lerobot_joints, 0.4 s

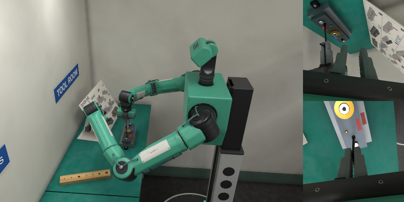R joints 58 38 -64 117 -111 105 166, 491 -150 144, 0 0 -100, -100 9 0, 4. L joints 59 16 -50 88 -96 84 115, 608 -53 228, -11 -66 -75, 85 -44 27, 22. Torso joints 674. Base. Camera 247 1253 1071, 6 -88 -46, -100 -8 3
{"right_j1.pos": 57.5, "right_j2.pos": 38.0, "right_j3.pos": -64.1, "right_j4.pos": 117.3, "right_j5.pos": -111.1, "right_j6.pos": 104.9, "right_j7.pos": 165.9, "right_grip.pos": 4, "left_j1.pos": 58.5, "left_j2.pos": 16.2, "left_j3.pos": -50.0, "left_j4.pos": 88.1, "left_j5.pos": -96.1, "left_j6.pos": 83.9, "left_j7.pos": 114.9, "left_grip.pos": 20, "t1.pos": 673.5, "forward.pos": 0.0, "left.pos": 0.0, "turn_left.pos": 0.0}

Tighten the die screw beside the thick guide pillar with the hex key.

{"right_j1.pos": 60.1, "right_j2.pos": 38.7, "right_j3.pos": -66.0, "right_j4.pos": 117.5, "right_j5.pos": -109.1, "right_j6.pos": 103.8, "right_j7.pos": 143.4, "right_grip.pos": 0, "left_j1.pos": 58.5, "left_j2.pos": 16.2, "left_j3.pos": -50.0, "left_j4.pos": 88.1, "left_j5.pos": -96.1, "left_j6.pos": 83.9, "left_j7.pos": 114.9, "left_grip.pos": 20, "t1.pos": 673.5, "forward.pos": 0.0, "left.pos": 0.0, "turn_left.pos": 0.0}
